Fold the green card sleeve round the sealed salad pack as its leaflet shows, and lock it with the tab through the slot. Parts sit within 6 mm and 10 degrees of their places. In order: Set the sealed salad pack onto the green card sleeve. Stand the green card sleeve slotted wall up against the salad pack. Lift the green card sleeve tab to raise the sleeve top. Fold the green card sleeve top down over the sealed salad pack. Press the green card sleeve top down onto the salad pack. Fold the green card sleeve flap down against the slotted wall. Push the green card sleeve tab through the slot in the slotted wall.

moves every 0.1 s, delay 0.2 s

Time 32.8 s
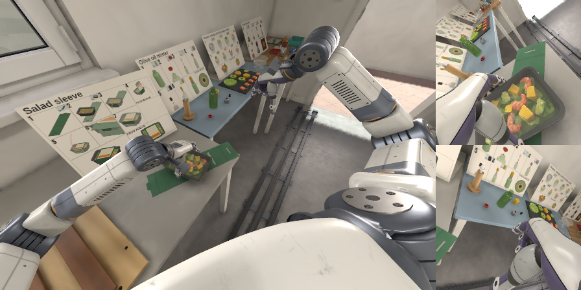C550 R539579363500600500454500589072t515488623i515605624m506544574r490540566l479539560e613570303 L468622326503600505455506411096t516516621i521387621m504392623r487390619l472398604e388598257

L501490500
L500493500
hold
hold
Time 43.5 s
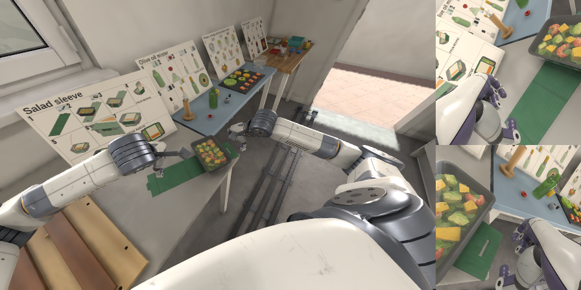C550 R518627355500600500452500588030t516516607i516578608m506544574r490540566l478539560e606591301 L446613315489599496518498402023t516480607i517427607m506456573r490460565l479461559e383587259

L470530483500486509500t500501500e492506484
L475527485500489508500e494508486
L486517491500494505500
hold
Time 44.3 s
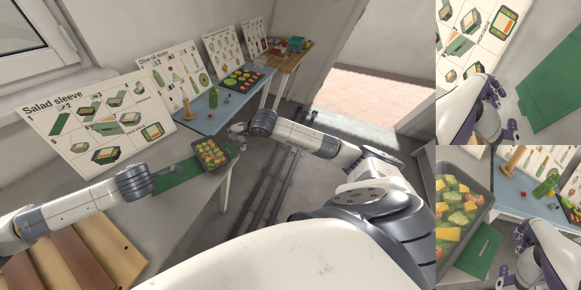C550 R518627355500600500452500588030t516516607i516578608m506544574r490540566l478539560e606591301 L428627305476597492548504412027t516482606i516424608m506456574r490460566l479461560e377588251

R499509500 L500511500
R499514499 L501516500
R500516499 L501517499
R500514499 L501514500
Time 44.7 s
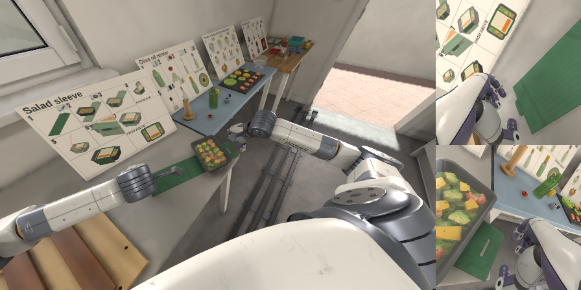C550 R518629355500600500452500588030t516516607i516578608m506544574r490540566l478539560e606592301 L429630305476597491547504412027t516482606i516424608m506456574r490460566l479461560e377589250

R500511499 L500511500
R500507500 L500508500
hold
R499501501
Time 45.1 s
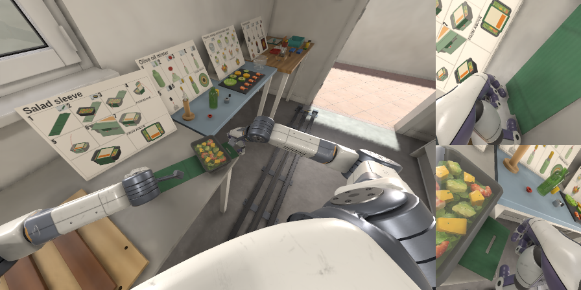C550 R518634354500600500452500588030t516516607i516578608m506544574r490540566l478539560e606594300 L429634305476597492547504412026t515481606i516424608m506456574r490460566l479461560e378592249

Lt502501501
Lt502502501
hold
Lt503502501
hold
R499500502
Lt504502501
R499501501
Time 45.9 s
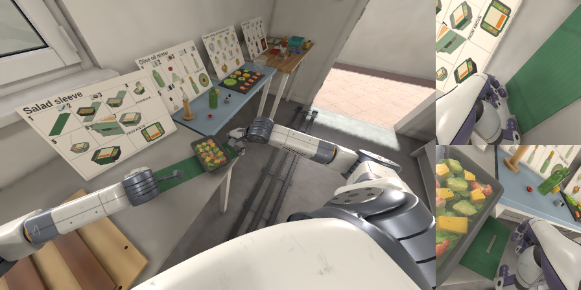C550 R517635354500600500452500588030t516516607i516578608m506544574r490540566l478539560e605594299 L429634305476597491547504412026t515481606i516424608m506456574r490460566l479461560e378592249

hold
Lt504503501
Lt503497501i501505500
L499505500t502496500
R500501501 L500504500i500505500
Lt501496500i500505500
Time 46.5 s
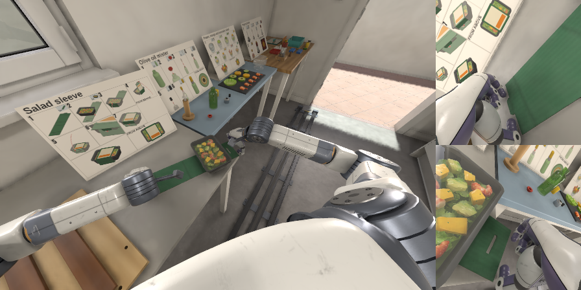C550 R517635355500600500452500588030t516516607i516578608m506544574r490540566l478539560e605594300 L429634305476597491547504412026t516482606i516425608m506456574r490460566l479461560e378592249

Li500505500
L499503500i501505500
Lt501502501i501505501
Lt501499501i500501500
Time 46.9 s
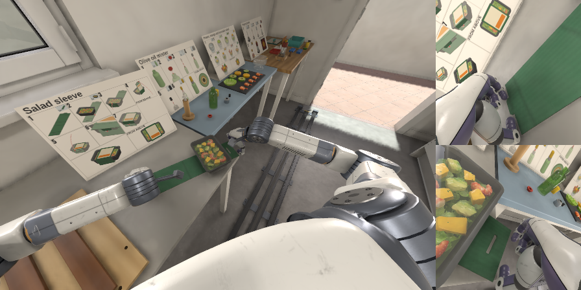C550 R517635355500600500452500588030t516516607i516578608m506544574r490540566l478539560e605594299 L429634305476597491547504412020t515479606i517432607m506456574r490460566l479461560e378592249

Lt501497500i500502499m500500497r500500497l500500498
Lt501495500i500503499
Lm500500497r500500497l501500497
Lm500500497r500500497
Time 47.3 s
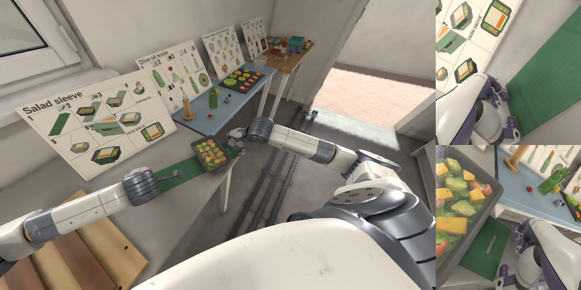C550 R517635355500600500452500588030t516516607i516578608m506544574r490540566l478539560e605594299 L429634305476597492547504412017t516477606i517434607m506456574r490460566l479461559e378592249

Lm500500497l501499498
Lm500500497r500500497l500500498
hold
Lm500500497r500499497l500500498
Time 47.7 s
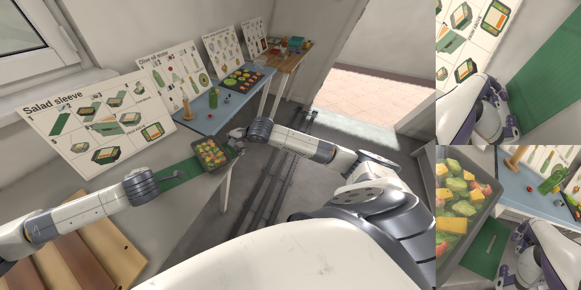C550 R517635355500600500452500588030t516516607i516578608m506544574r490540566l478539560e605594299 L429634305476597492547504412016t516476606i517433608m506456569r490460562l479460556e378592249

R497500499
R495500498
R495500498 Li501505498m500500498r500499499l500499499
R497500499
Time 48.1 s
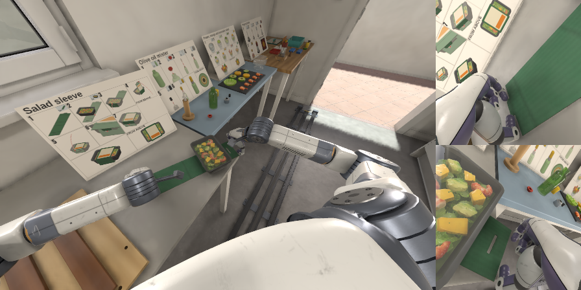C550 R517635354500600500452500588030t516516607i516578608m506544574r490540566l478539560e605594300 L429634305476597492547504412016t516476606i517433608m506456566r490459559l478460553e378592249

R497497499
R497493499t502500500
R496488499
R495485498t503499500
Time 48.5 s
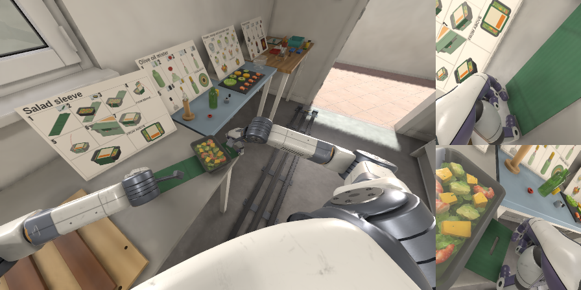C550 R516634354500600500452500588030t514516607i516578608m506544574r490540566l478539560e604595300 L429634305476597492547504412016t516476606i517433608m506456564r490458558l478459553e378592249

R493484497t504499500
R490484496
R488485494
R486487493t504499500
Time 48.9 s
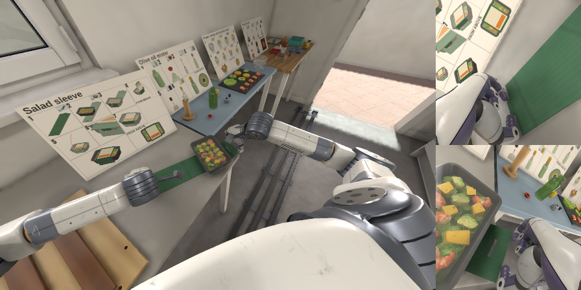C550 R514628353500600500452500588030t514516607i516578607m506544574r490540566l478539560e603594302 L429634305476597492547504412016t516475606i517433608m506456564r490458558l478459553e378592249

R486490493
R486493493t504499500
R490497495
hold
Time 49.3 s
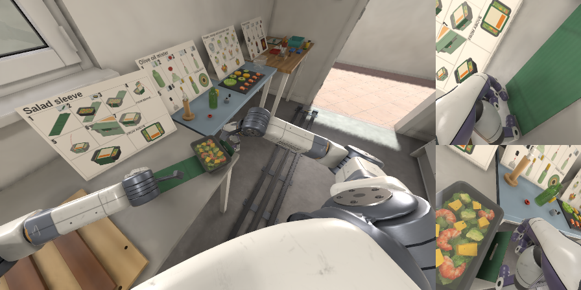C550 R510622350500600500452500588030t516516607i516578607m506544574r490540566l478539560e599596305 L429634305476597492547504412016t516475606i517433608m506456564r490458558l478459553e378592249

hold
Rt501500500
hold
R503501503499499502500t499493508i499509512
R512499508496499506500t498487514i499507512
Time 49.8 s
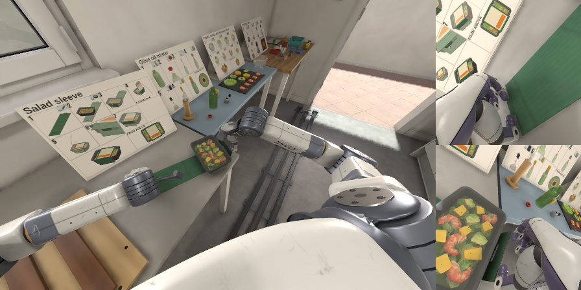C550 R508622349500600500452500588030t518516607i516578607m506544574r490540566l478539560e597597306 L429634305476597492547504412016t516475606i517433608m506456564r490458558l478459553e378592249

R519500512494500511500
R520505512492501514500t499494506i500502503
R517511510491500516500t497501500
R514513508491500517500t499503499e524482481
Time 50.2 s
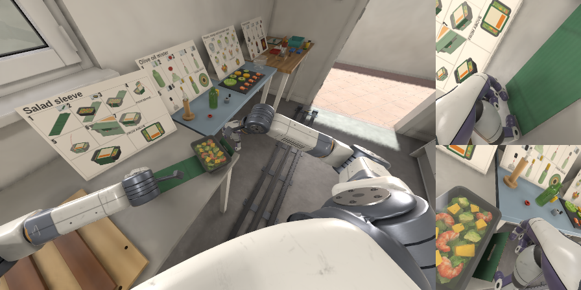C550 R512621352492600495451500587045t516505620i515585619m506544574r490540566l478539560e603593303 L429634305476597492547504412016t516475606i517433608m506456564r490458558l478459553e378592249

R511513506491500517500
R508513505491501517500
R504513504491501516500
R501512501491500515500
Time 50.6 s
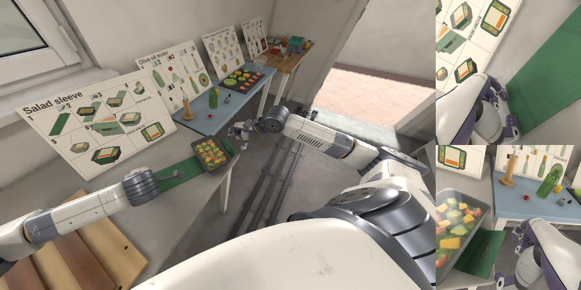C550 R517626354470594483451500587044t515506620i515587621m506544574r490540566l478539560e613586295 L429634305476597492547504412016t516475606i517433608m506456564r490458558l478459553e378592249

R496509499492500514500
R491505496494500512500
R488500494495500510500
R488494494494500510500
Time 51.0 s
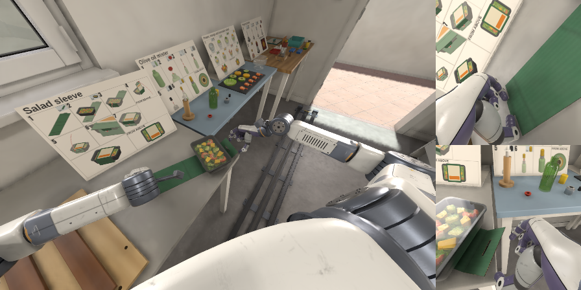C550 R517629354451583473452500587044t515506620i515587621m506544574r490540566l478539560e614587292 L429634305476597492547504412016t516475606i517433608m506456564r490458558l478459553e378592249

R489491495493500511500
R490491495493500512500
R490491495493500512500
R490492495494500512500
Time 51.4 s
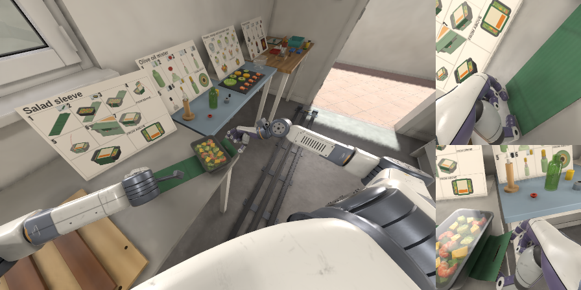C550 R512627351439572466452500588044t515506620i515587621m506544574r490540566l478539560e613591290 L429634305476597492547504412016t516475606i517433608m506456564r490458558l478459553e378592249

R490494496495500510500
R491497496496500507500
R493497497497500504500
Rt502501500
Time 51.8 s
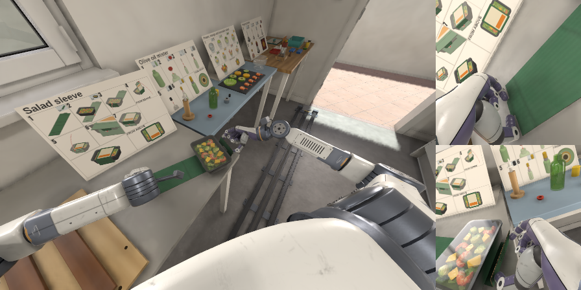C550 R508623349429558461452499588044t514506620i515587621m506544574r490540566l478539560e611596288 L429634305476597492547504412016t516475606i517433608m506456564r490458558l478459553e378592249

hold
hold
hold
Rt501500499 L498501500500499501500
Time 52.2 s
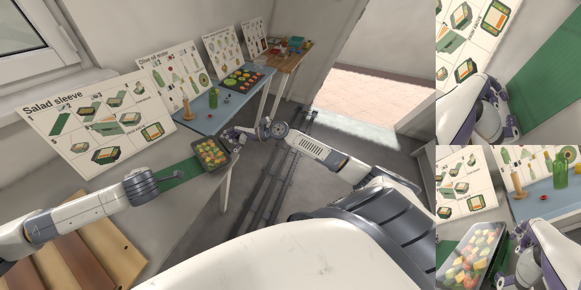C550 R506622348427555460452500587044t515507620i515587621m506544574r490540566l478539560e611598288 L429634305476597492547504412016t516475606i517433608m506456564r490458558l478459553e378592249

L498498499499499501500
L499493498499499502500
Rt501500500 L500486499498500503500r500499499
L504478501498500505500t500497499i501505499e504482520
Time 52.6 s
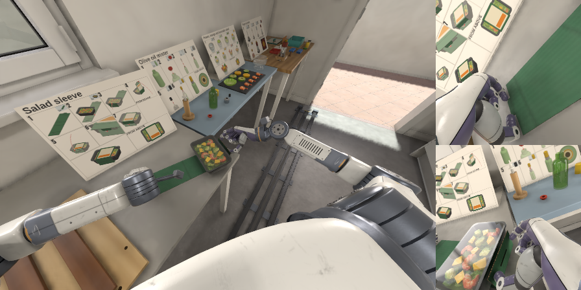C550 R506623348427555459452500587044t515507619i515587621m506544574r490540566l478539560e611598287 L429634305475596490548504412015t517475607i517434608m506456564r490458558l478459553e378592249

L506472503497500507500t500497499e502455534
L509467505496500508500t500497499e506429545
L510460507494500510500t500496499i500504499e515414548
Rt500499501 L513457508493499511500t501497499e526415544
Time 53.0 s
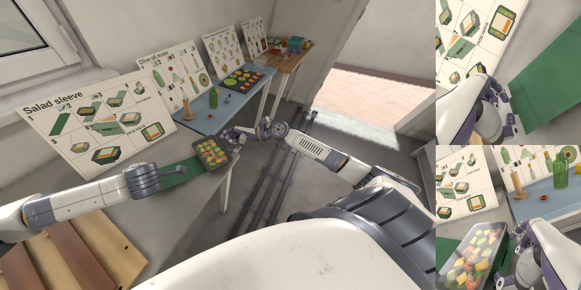C550 R506623348427555460452500587044t516507619i515587621m506544574r490540566l478539560e611598287 L430625305468594488547505412010t516473606i518438607m506456564r490457557l478459553e379584257

L517456510493499511500t501497500i500502500e535422537
L516464509494499509500t501496501i500503501m500501510r500502509l501502507e534442526
L510481505497500505500e518471512
Lt500496501i500504501m500500508e508490504
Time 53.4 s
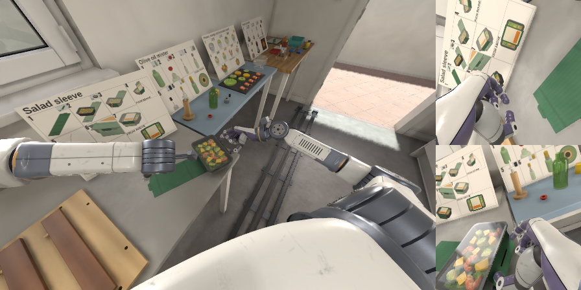C550 R506623348427555459451500587045t515506620i515587621m506544574r490540566l478539560e611598287 L435608308455587480547504412005t517468605i518441606m506456564r490458557l478459553e388552274

Rt500501500 Lt500496500i500504500
Li500505500
R500500500t500501499 Lt500497500
L500500499t500497500i500503500
